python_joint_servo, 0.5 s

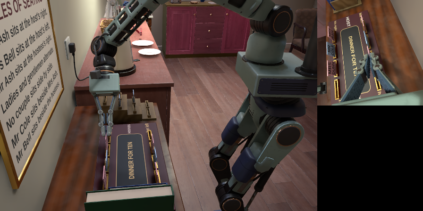R joints -23 61 -21 79 -113 -62 -131, 582 261 13, -8 59 -81, 99 14 0, 2. Torso joints 409. Base. Camera 400 979 483, 2 -89 -46, -100 -3 1
arm.servo_j([-0.400, 1.072, -0.371, 1.386, -1.969, -1.088, -2.285])
arm.gripper.move(0.002)
torso.move(0.409)
base.move(0.000, 0.000, 0.000)

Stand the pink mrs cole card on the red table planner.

arm.servo_j([-0.392, 1.104, -0.360, 1.374, -1.957, -1.072, -2.304])
arm.gripper.move(0.000)
